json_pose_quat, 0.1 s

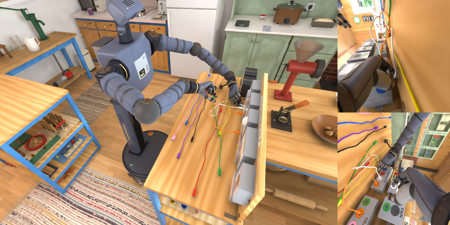R 542 22 1054, 82 0 -57, 0 100 0, 12, tips 15 27 124, 15 66 125, 6 43 74, -10 40 66, -21 39 59. L 693 234 870, 77 -29 -56, 27 96 -12, 1, tips 13 -36 123, 16 -60 125, 7 -44 65, -10 -42 58, -21 -41 53. Base. Camera 633 -747 1691, -32 64 -70, 92 39 -7
{"right": {"position": [0.542, 0.022, 1.054], "rotation": [0.461, -0.001, 0.887, 0.000], "gripper": 0.012, "thumb": [0.015, 0.027, 0.124], "index": [0.015, 0.066, 0.125], "middle": [0.006, 0.043, 0.074], "ring": [-0.010, 0.040, 0.066], "little": [-0.021, 0.039, 0.059]}, "left": {"position": [0.693, 0.234, 0.870], "rotation": [0.453, 0.091, 0.879, -0.117], "gripper": 0.001, "thumb": [0.013, -0.036, 0.123], "index": [0.016, -0.060, 0.125], "middle": [0.007, -0.044, 0.065], "ring": [-0.010, -0.042, 0.058], "little": [-0.021, -0.041, 0.053]}, "base": [0.000, 0.000, 0.000]}

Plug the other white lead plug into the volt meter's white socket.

{"right": {"position": [0.543, 0.022, 1.053], "rotation": [0.460, -0.001, 0.888, 0.000], "index": [0.015, 0.065, 0.125], "middle": [0.007, 0.043, 0.074], "little": [-0.021, 0.039, 0.060]}, "left": {"position": [0.693, 0.234, 0.867], "rotation": [0.449, 0.091, 0.881, -0.116], "gripper": 0.000, "thumb": [0.018, -0.047, 0.119], "index": [0.018, -0.046, 0.120], "middle": [0.007, -0.044, 0.066], "little": [-0.021, -0.041, 0.054]}}
